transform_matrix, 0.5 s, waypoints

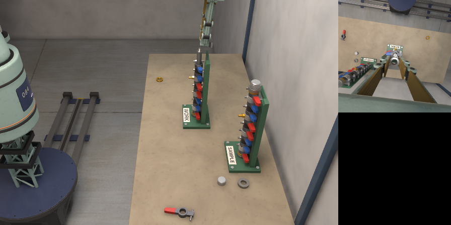R 896 -2 403, -8 0 -100, 0 100 0, 35. Base. Camera 777 -1170 977, -1 78 -63, 100 1 -1
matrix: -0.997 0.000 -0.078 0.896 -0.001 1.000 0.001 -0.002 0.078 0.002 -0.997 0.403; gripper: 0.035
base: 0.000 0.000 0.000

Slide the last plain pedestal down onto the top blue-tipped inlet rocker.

matrix: -0.995 -0.001 -0.098 0.879 -0.001 1.000 0.003 -0.001 0.098 0.003 -0.995 0.404; gripper: 0.029
